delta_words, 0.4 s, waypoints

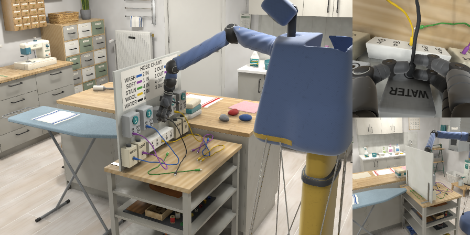R -101 906 2652, -18 98 9, -42 0 -91, 4, tips 0 -14 157, 15 11 161, -15 14 159. Base. Camera 1134, -1 32 95, 100 2 0

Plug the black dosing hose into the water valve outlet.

R left 2 away 1 tipaway 0 close 4t500515491i500485490m500487493 B500500500
